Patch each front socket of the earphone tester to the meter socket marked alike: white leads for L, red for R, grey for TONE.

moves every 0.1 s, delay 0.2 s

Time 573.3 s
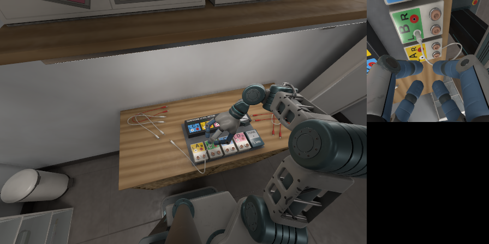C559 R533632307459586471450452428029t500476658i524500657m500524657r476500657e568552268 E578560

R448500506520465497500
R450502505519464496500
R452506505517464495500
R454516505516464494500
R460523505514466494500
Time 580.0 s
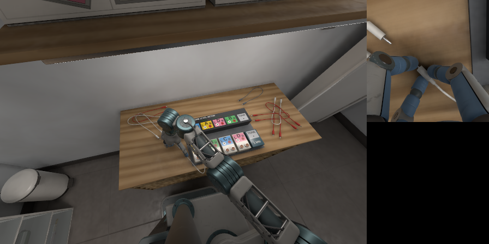C559 R486666314500600500571500430121t500467658i512500659m500606651r488500659e535611264 E578560

hold
R500498500500504500500
R500493500500509500500
R500489500500517501500
R500489499500522501500e503487504
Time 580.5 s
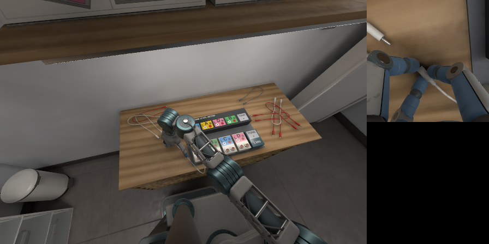C559 R486666314500600500569500427118t500469655i512500659m500606651r488500659e535611264 E578560

R500493499500524500500
R500498501499523500500
R500500500499515500500
hold
hold
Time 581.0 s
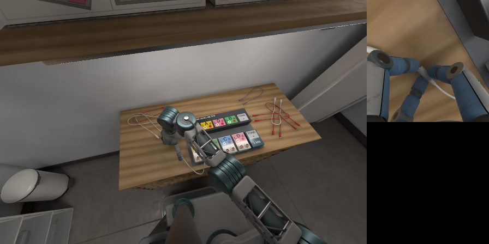C559 R486663314500600500537500407118t500469655i512500659m500606651r488500659e536606265 E578560

hold
Rt500498503i495500497m500494504r506500497
Ri491500494m500490504r510500494
Ri489500493m500481508r512500492
Ri485500492m500481508r515500492
Ri483500490m500480506r517500490
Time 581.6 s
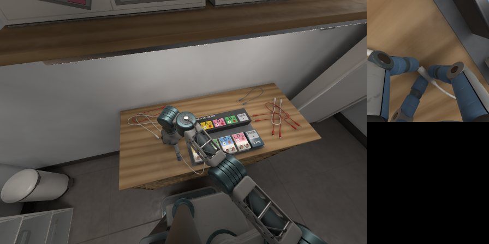C559 R486663314500600500535500406116t500467657i513500659m500602653r488500659e536606264 E578560

Rm500480505
Rm500480504
Rm500480503
Rt500501500m500480502
Rm500480501
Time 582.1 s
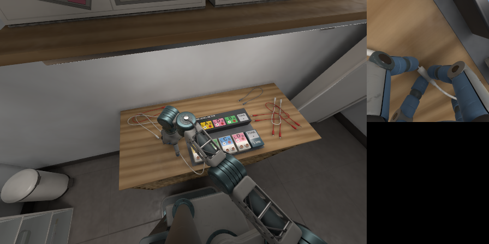C559 R486663314500600500535500406087t500467658i512500658m500573662r488500658e536606264 E578560

hold
hold
Rt500499500i492500497m500497498r508500497
Ri487500495m500480497r511500495
Rr514500494
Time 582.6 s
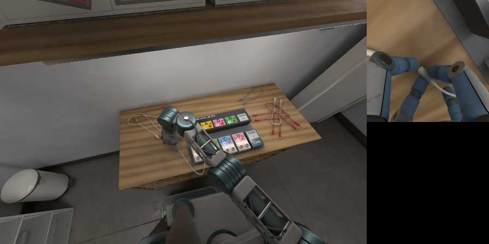C559 R486663314500600500535500406062t500468658i512500658m500549665r488500658e536606264 E578560

Ri485500493r516500492
Ri483500490m500485497r517500490
Rm500485496r517500490
Rm500485496
hold
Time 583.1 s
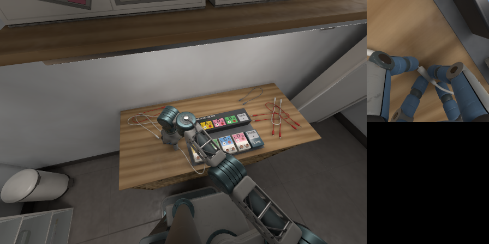C559 R486663314500600500535500406045t500467658i512500659m500531662r488500659e536606264 E578560

hold
Ri492500495m500492497r508500495
Ri488500493m500492498r512500493
Ri485500491r515500491
Ri483500490m500494498r517500490
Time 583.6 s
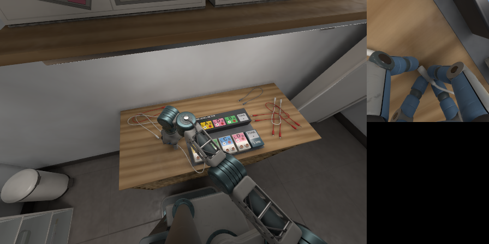C559 R486663314500600500535500406035t500467658i512500659m500521659r488500658e536606264 E578560

Rr517500490
hold
hold
hold
hold
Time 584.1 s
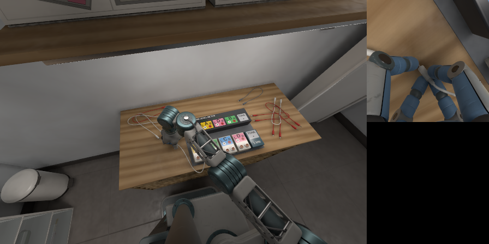C559 R486663314500600500535500406030t500467658i513500658m500516658r488500658e536606264 E578560

Rt500513501i491500496r507500497
Rt500513502i486500494m500494498r511500496
Rt500514501m500492497r513500495
Rt500510498i484500492m500490496r514500493
Rt500508498i483500490m500490495r517500490
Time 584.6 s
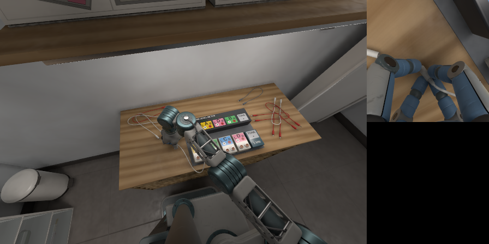C559 R486663314500600500535500406021t500476659i513500659m500516658r488500658e536606264 E578560

Rt500511496m500489494
Rt500514495r517500490
Rt500504498i494500497m500500499r504500497
Rt500505497i489500494m500499499r508500495
Rt500507496i485500491m500498499r511500493
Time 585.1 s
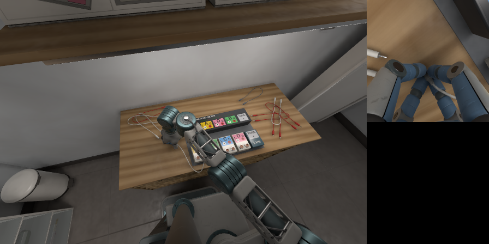C559 R486663314500600500535500406011t500484659i513500659m500514658r489500658e536606264 E578560

Rt500509495i483500490m500496498r516500491
Rt500511494i483500490m500494498r517500490
Rt500512494i483500490m500493497
R500499500i482500489m500483490r517500490
Rt500522487i466500476m500467477r533500477
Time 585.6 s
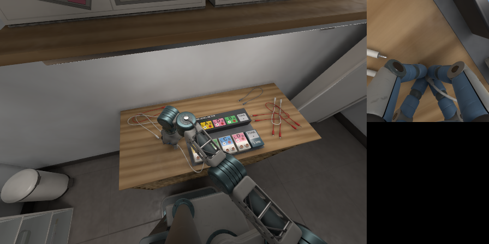C559 R486663314500600500535500406011t500485657i512500658m500515658r488500658e536606264 E578560

R500499500t500530479i455500461m500457463r544500462
R500499500i456500461
R500498500t500529479
R500495500m500459465
R500492499
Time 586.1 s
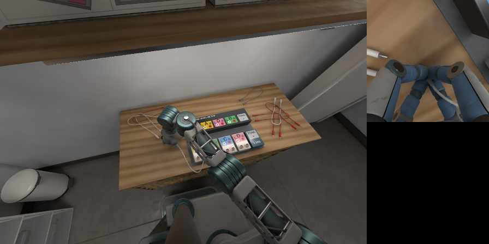C559 R486663314500600500535500406007t500487656i512500658m500513657r489500657e536606264 E578560

R500488499
R500485500
R500483500
R500483500
R500484500
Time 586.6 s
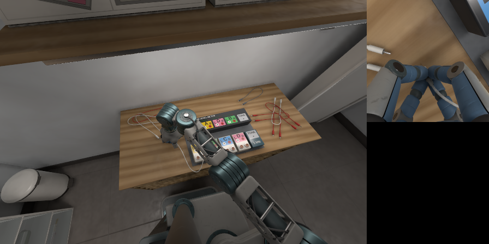C559 R486658314500600500535500406006t500488656i512500658m500513657r489500657e536601265 E578560

R500488500
hold
hold
R500500500
hold
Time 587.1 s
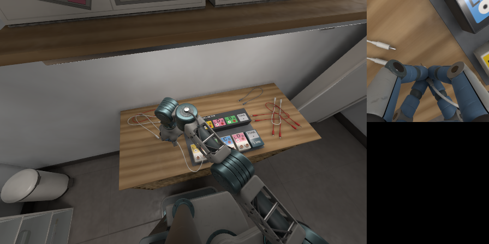C559 R486651314500600500535500406006t500488656i512500658m500513657r489500657e536594265 E578560

hold
R504490501500504500500
R509480502501508502500
R514469504501514504500
R519463506500520505500
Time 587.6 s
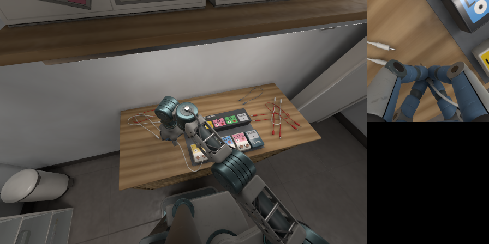C560 R487649314499600500531500405006t500488656i512500658m500513657r489500657e536593265 E578560

R527463509499526506500
R536469511499530507500
R544480514498533508500
R547490515497535509500
R548497516495536510500
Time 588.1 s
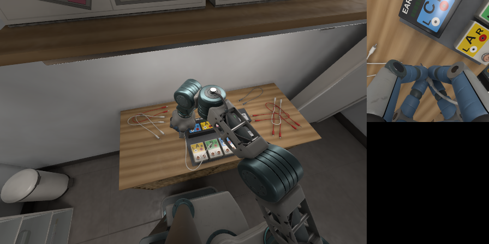C559 R500632319489599502488501401006t500488656i512500658m500513657r489500657e548571261 E578560

R549499516494537511500
R549500516493538511500
R548500515491537511500
R548500515490536511500
R548500517489536511500
